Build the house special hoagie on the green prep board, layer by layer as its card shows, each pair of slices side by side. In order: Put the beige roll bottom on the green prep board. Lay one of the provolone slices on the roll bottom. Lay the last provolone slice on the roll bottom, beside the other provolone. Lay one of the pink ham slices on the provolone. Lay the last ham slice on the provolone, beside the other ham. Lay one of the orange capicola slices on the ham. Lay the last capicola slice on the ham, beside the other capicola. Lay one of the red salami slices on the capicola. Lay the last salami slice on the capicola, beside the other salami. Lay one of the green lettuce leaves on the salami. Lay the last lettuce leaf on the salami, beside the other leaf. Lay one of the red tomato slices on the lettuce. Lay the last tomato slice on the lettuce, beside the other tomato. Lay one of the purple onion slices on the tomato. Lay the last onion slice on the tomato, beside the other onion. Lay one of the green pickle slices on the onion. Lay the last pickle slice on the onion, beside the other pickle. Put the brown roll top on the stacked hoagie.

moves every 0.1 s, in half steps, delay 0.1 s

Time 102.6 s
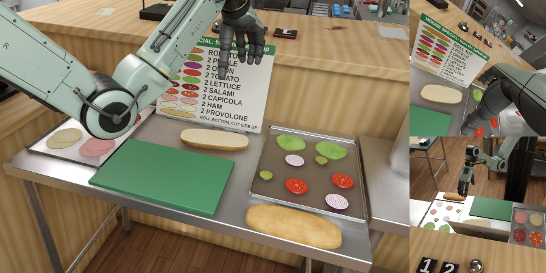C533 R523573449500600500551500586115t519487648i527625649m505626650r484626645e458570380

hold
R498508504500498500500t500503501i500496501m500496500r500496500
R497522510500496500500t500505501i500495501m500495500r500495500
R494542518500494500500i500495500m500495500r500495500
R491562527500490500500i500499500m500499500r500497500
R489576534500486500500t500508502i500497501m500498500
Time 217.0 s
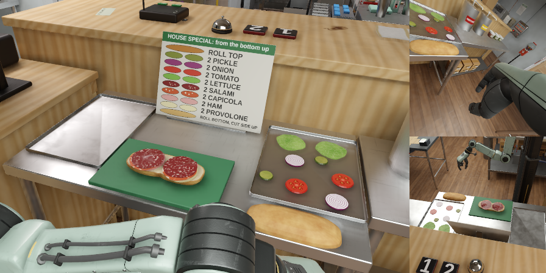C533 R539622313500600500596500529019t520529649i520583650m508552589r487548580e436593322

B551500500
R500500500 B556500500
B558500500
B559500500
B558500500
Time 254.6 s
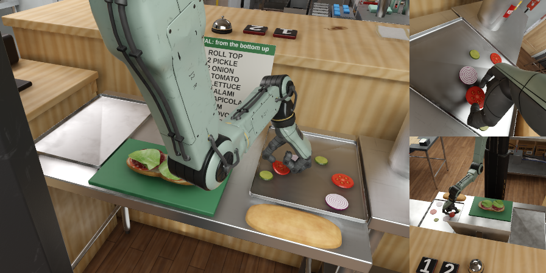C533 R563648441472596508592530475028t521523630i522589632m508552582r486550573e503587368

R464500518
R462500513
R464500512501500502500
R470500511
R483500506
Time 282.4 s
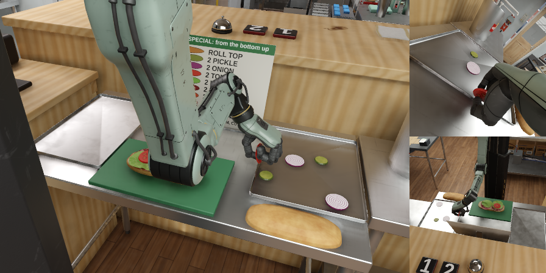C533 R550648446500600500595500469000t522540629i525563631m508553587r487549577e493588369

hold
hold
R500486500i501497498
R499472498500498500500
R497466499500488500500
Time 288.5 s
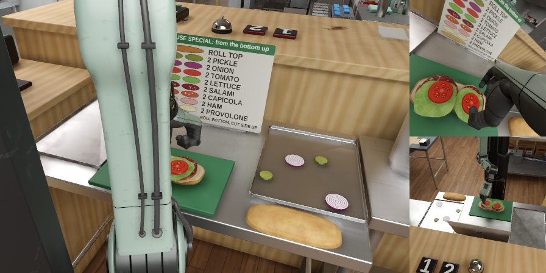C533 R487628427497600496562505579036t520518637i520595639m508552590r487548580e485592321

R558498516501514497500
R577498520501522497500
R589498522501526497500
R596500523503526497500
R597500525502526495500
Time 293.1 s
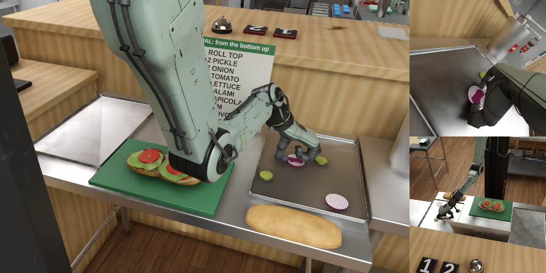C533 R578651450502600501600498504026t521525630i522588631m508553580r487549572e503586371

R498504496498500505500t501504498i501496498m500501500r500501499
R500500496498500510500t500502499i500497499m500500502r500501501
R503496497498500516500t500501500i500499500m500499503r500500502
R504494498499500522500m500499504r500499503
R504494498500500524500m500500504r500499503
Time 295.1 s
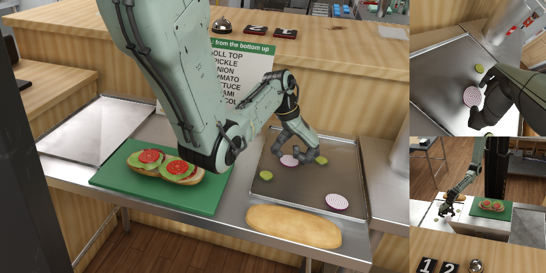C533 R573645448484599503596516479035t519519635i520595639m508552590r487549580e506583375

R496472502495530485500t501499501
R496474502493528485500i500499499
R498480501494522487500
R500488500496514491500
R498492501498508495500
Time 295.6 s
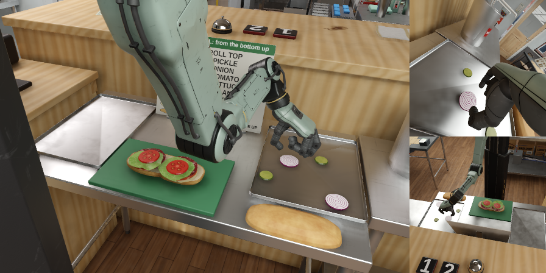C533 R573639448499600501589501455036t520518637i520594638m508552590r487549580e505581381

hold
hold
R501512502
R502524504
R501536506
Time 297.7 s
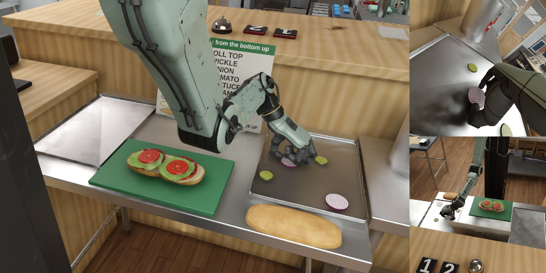C533 R573650449502600500588499453027t521524631i522588633m508552583r487549574e506579384

hold
Rt500502499i500498499m500501497r500501497
Rt500501499i500499499r500501498
R498504496500500504500m500501499
R498502495503500507500t501504499i500497499m500500501r500500501
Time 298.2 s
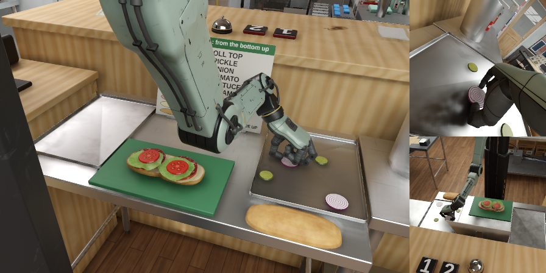C533 R573651449502600500588499453026t521525630i522588631m508553579r487550570e506579384

R499498494507500515500t501503498m500500502r500500502
R500496496509500520500t501502499i500498500m500500503r500499503
R502494499512500521500m500500504r500499503
R502494499512498521500m500500504r500499503
R496496495507496515500m500500503r500500503
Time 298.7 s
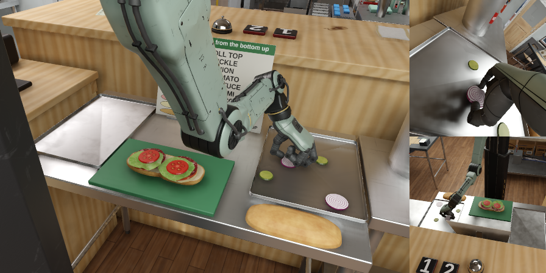C533 R572650449486599508587516454024t522527629i522586630m508553583r487549573e508580380

R488498492504492509500m500500503r500500503
R481498491504488509500
R478498490504486509500m500500502
R480498489504486509500r500499501
R477498488504488509500
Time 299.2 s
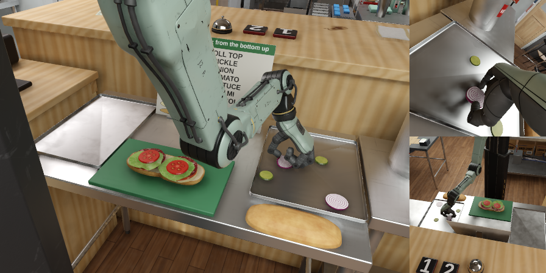C533 R567649447475596510589526463023t522527629i522586630m508553587r487549577e506583375

R473498494504490509500r500500501
R469498499501492508500m500500501
R466498507
R464500512501498502500
R466500511
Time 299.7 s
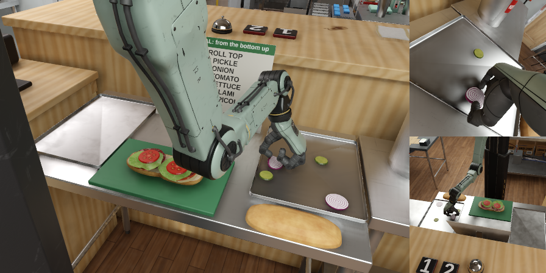C533 R560648446469595510590532470023t522527629i522586630m508553588r487549578e504585372

R471498509500500500500
R485498505
R495500502
hold
Rr500500501
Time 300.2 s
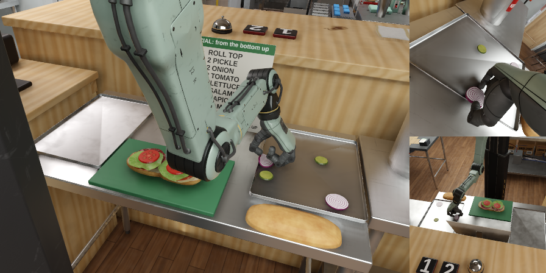C533 R554648448469595510590532471023t522527629i522586630m508553588r487549578e501586372

hold
R498500501t499498502i499502502
R496498502t498494506i498506505m500500501r500500501
R494492505t496492507i498508507m500500502
R490490507i498507506
R485492507i498506504
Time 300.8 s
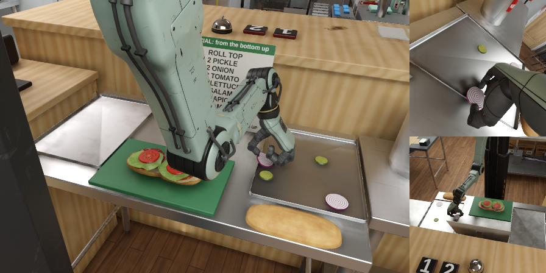C533 R553647449469595510590532471033t519520635i521591636m508552589r487549579e501585372

R479498507t500499502i499505503
R474504510498500495500
R469508509493500485500t502499501
R471512509491500475500i500501500
R475514507491500469500
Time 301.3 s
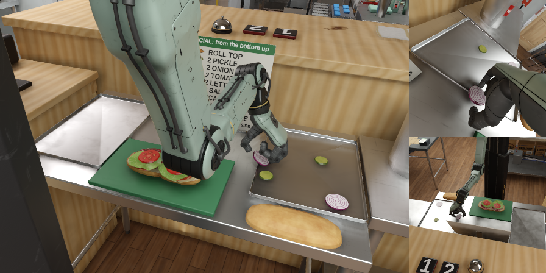C533 R548646451475597508592526470037t519518638i520597640m508553590r487549579e498586373

R482516504489500466500i500499500
R490514502488500468500i500498500
R496508500493500479500
Ri501498499
hold
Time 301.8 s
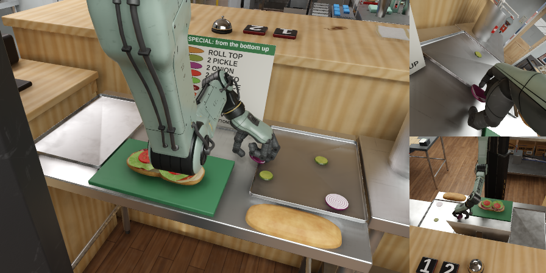C533 R545649452503600499595497469038t520517637i520596639m508553590r487549579e492586374

Ri500499499
Rt500501498i500498498
R504504498t501505492i501495492
R507506497499500498500t502505492
R506508495t501504494i501496495
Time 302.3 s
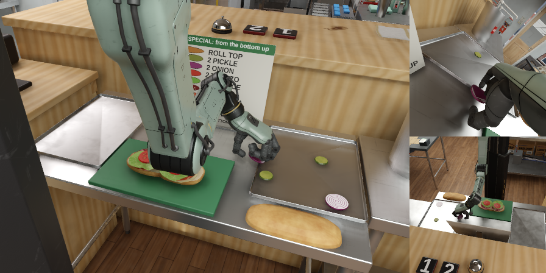C533 R546649451503600499595497469033t521520634i521592635m508553590r487549579e492586374

R506508495t501503498i501496499
R506508495t500503500i500495500
R506504495i500495500
R507502497t500502500i500495500
R507502497t500504500i500495500
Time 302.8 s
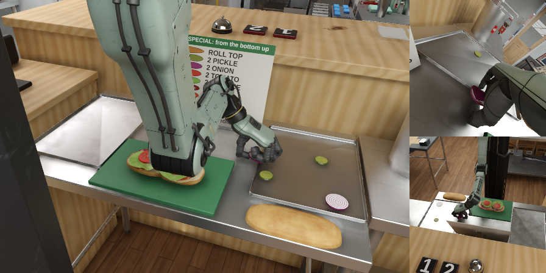C533 R548651450504600499595496469024t522525629i522585630m508553590r487549579e492586373

R507500497t500505499i500495500
R507500497t500504500i500495500
R507500497t500503500i500495500
R507500497t500503500i500495500
R505498498t500503500i500495500
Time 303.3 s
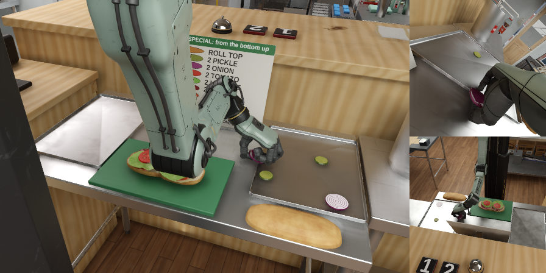C533 R550651449504600499595496469013t522532629i523576630m508553590r487549579e493586373

R505498498t500504500i501495500
Rt500504500i501495500
Rt500504500i501495500
Rt500504500i500495500
Rt500504500i500495500
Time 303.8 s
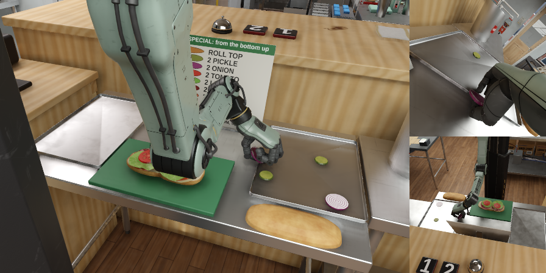C533 R551651449504600499595496469004t522537629i525568631m508553590r487549579e493586373

Rt500504500i500495500
R500498500501500502500t500500499i501495499
R502494499502500504500i501495499
R504490498501500506500t500502499i500499499
R502488499t500504499i500498499m500500498r500500499
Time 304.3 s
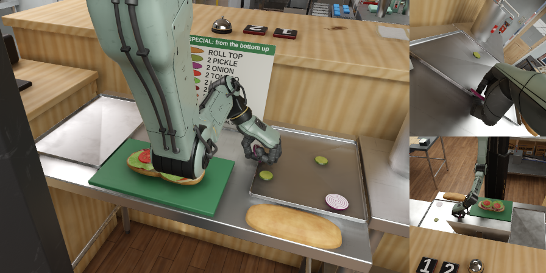C533 R551651449503600500595497469000t522539629i525563631m508553590r487549579e494587372

R500488500502500504500m500500497r500500498
R499490498m500500496r500500497
R502494499
Rr500500498
Rm500500499
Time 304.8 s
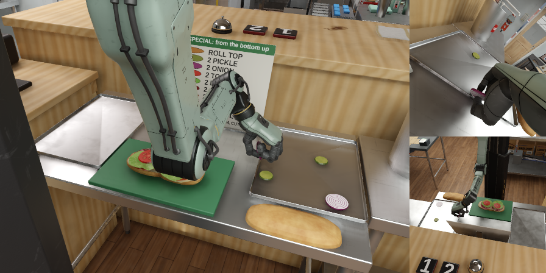C533 R551648448499600500595501469000t522541628i525563631m508553586r487549577e494587372

hold
R500498500
R499488498t500503500
R499476498500498500500
R497468499500490500500
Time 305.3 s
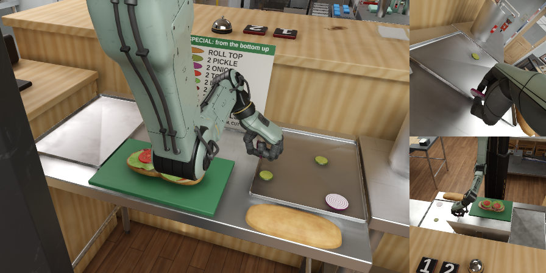C533 R551645448500600500595501469000t522542629i525563631m508553585r487549576e494587372

R496466500500482500500i501498499
R493468499499476498500
R493470499499474498500
R493470499500472500500
R493470499501472502500
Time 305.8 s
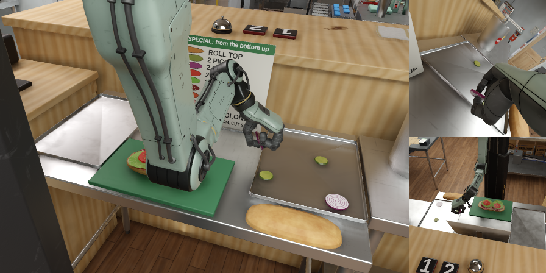C533 R550637448500600500599500489000t522542629i526563631m508553585r487549576e492589367

R493470499500474500500
R493472499500476500500
R494476501500480500500
R496484500500484500500
R497492499
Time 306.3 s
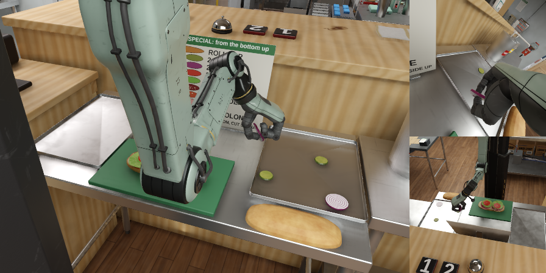C533 R548629448500600500599500513000t522542629i526563631m508553585r487549576e491590360

hold
hold
R487498499500494500500
R466496498500488500500
R440496494500482500500
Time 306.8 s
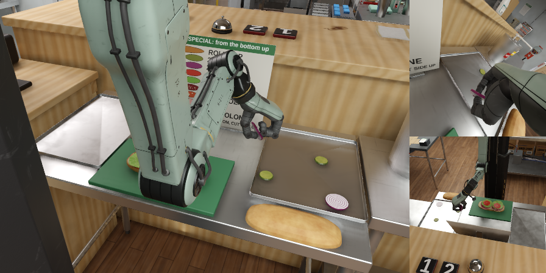C533 R545629448500600500599500516000t522542629i526563631m508553585r487549576e490591359

R422494491500478500500
R409494493500474500500
R405494493500472500500
R402496491500472500500
R402498491499472503500
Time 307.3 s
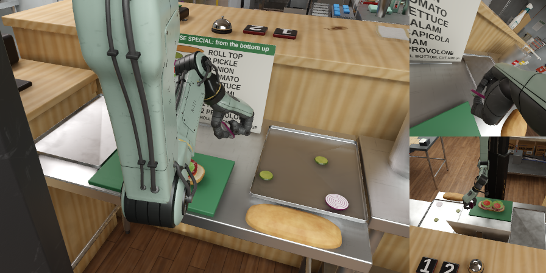C533 R522627446502600500592498539000t522542629i526563631m508553585r487549575e484593349

R402500492499472503500
R402500492501474502500
R402500492500474500500
R400500492502472499500
R399502491504470498500
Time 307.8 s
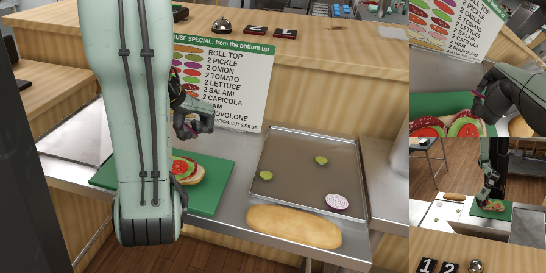C533 R495627444503600501579497561000t522542629i526563631m508553585r487549575e482593340

R401502490506470499500
R410506490506474499500
R422514493504476498500
R452530495502484499500
R480542496
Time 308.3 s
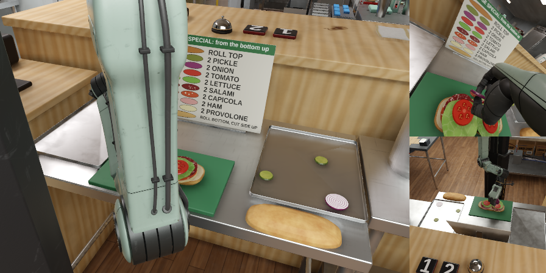C533 R471630441506600506561491579000t522542629i526563631m508553585r487549575e484593333

R492538493
R494526492
R495514494
hold
hold
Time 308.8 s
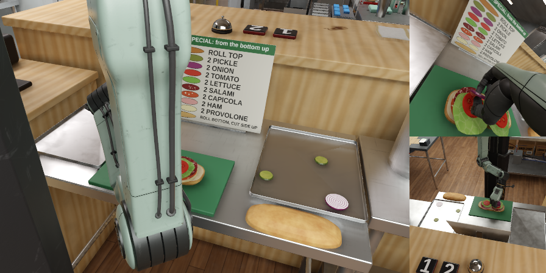C533 R469636440505600507561492579000t522542629i526563631m508553585r487549575e485593331

hold
R499500498490500507500t501500500i499500500
R495498494481500515500t499491504i497512504m500500502r500500502
R492494493479500516500t498483506i495526507m500500504r500500504
R493494494479500516500t497482506i495529506
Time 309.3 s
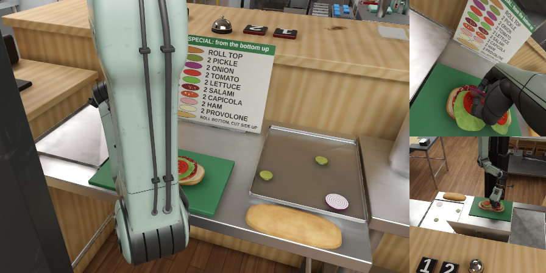C533 R468636438496600496561506579012t521533633i523576636m508553587r487549578e484593335

R493494494479500516500t498486504
R493492494482500514500t500491502i499507500m500500501
R492490493487500510500
R492488493
R492482493505500496500
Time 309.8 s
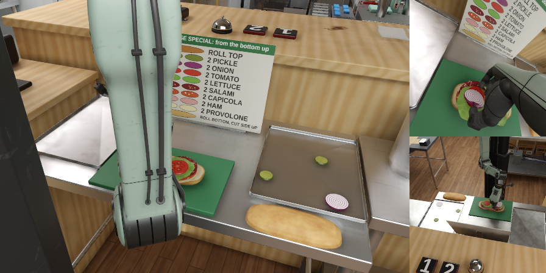C533 R465634436485597482560523577037t520517637i520594638m508553589r487549579e482593340

R492476493512500488500
R492472493518500486500
R494472496519500485500
R497484497513500490500
hold
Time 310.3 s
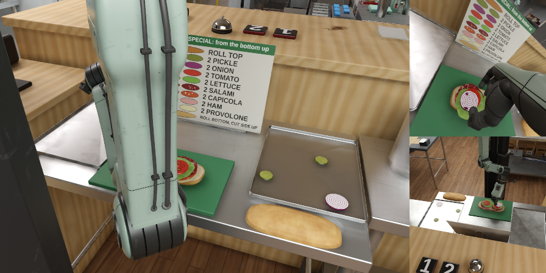C533 R464627435497600496561505579037t520517637i520594638m508553589r487549579e484593335

hold
hold
hold
hold
R518500496500502500500
R539500494500506500500
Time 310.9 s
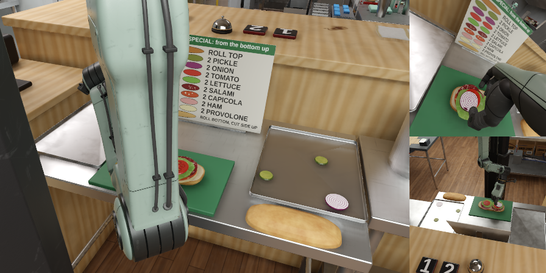C533 R464627435497600496561505579037t520517637i520594638m508553589r487549579e484593335

R563498489502508499500
R584496486503512497500
R597498483503514497500
R602500483503514497500
R602500483503516497500
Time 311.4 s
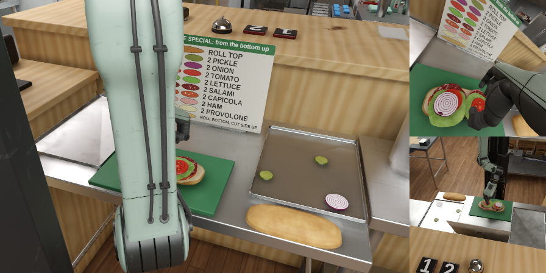C533 R483627432497600498568503573037t520517637i520594638m508553589r487549579e485593328

R602500483503516497500
R604504482500516496500
R606506481500516496500
R603508480503516497500
R602510478503516497500
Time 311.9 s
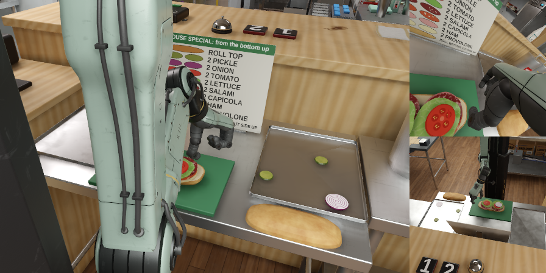C533 R514628426498600499579502561037t520517637i520594638m508553589r487549579e480592323

R602512478500516496500
R602512478498516496500
R604512477499518498500
R603514476501518497500
R603514476500516496500
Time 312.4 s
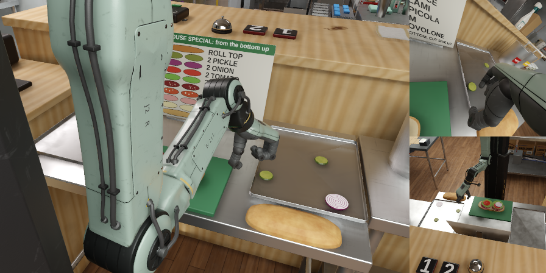C533 R542631420498600500587502548037t520517637i520594638m508553589r487549579e478593329

R600514475501516497500
R600512475499518498500
R602512474499518498500
R602514474498516496500
R600514473498516496500
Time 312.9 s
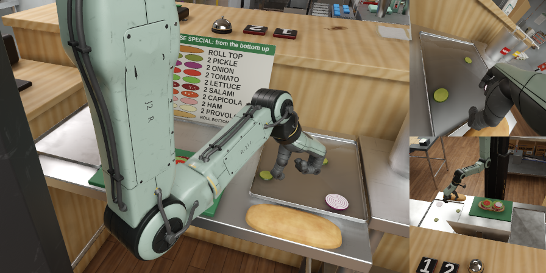C533 R567635413498600500593502536037t520517637i520594638m508553589r487549579e483593338

R595512473501516497500
R590510475501516497500
R570508480499512498500
R547506488499508498500
R524502496
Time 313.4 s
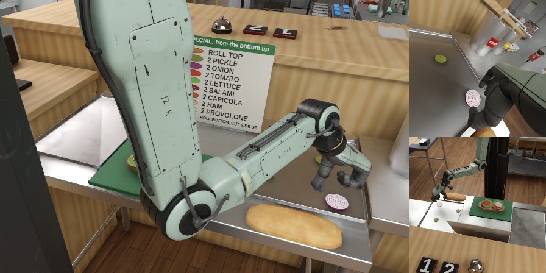C533 R593638406498600500597501522037t520517637i520594638m508553589r487549579e495592346

hold
hold
hold
R500512500499500498500
R500524500
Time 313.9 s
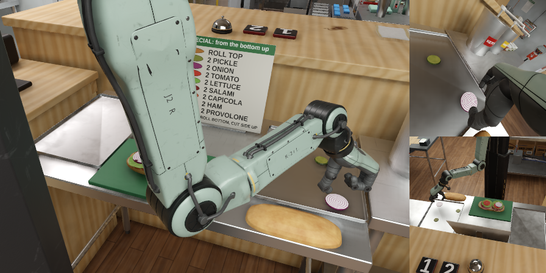C533 R595639406500600500598500521037t520517637i520594638m508553589r487549579e496592346

R500536500
R500542500501500497500
R500538500
R500526500
R500512500
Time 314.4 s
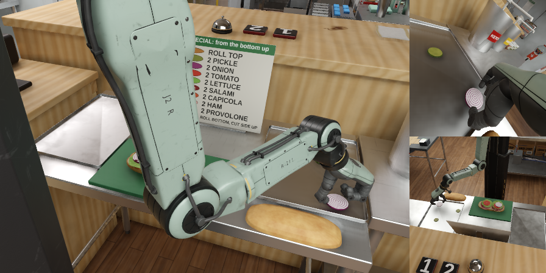C533 R595648406501600500598499521037t520517637i520594638m508553589r487549579e495592346

hold
hold
R502510499t501503496i500499497
R502516499t502505492i502496492
R500518500t501504499i500497499m500500499
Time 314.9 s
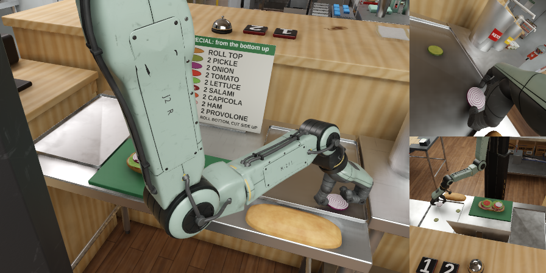C533 R595650406501600500598499521033t521520632i521592634m508553589r487549579e495592346

R500512500t501505499i501496500m500500496r500500496
R497510499t501504500i501497500
Rt501504498m500500496
Ri500498499m500500496r500500497
Rm500500496r500500497
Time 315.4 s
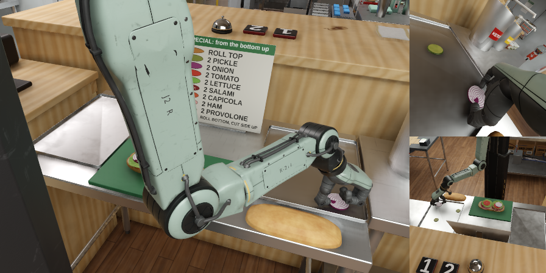C533 R595651406502600501598498521027t521525630i522589632m508553584r487549575e495592346

Rt500501499m500500496r500500497
Ri500498500m500500496r500501497
Rt501502498i501497498m500501497
R500504496498500505500m500500499r500501498
R502500495498500510500t501503499m500500501r500501500
